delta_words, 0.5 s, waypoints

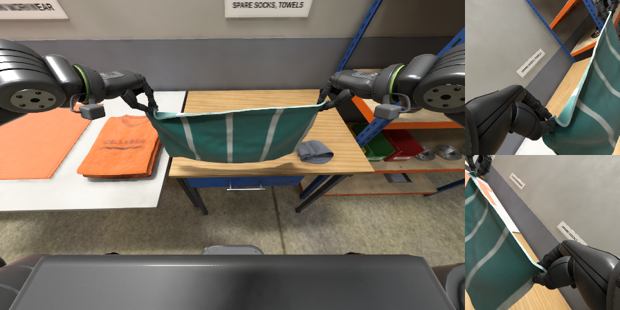R 226 249 329, -16 95 28, -47 -32 82, 0, tips 14 32 105, 22 40 105, 6 39 105, -8 36 47, -18 35 42. L -204 249 329, 16 95 28, -46 32 -83, 0, tips 16 -26 105, 20 -40 105, 5 -37 104, -9 -36 47, -19 -35 43. Base. Head 0 55. Camera 1403, 0 82 57, 100 0 0

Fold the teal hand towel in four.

R left 2 down 33 near 57 tipnear 22 tipright 12t501526488i493488495m498489493r500499500l501498501 L left 29 down 34 near 63 tipnear 22 ccw 2 tipleft 12t499476491i496512494m498508495r500500500l500500500 B500500500 E499500
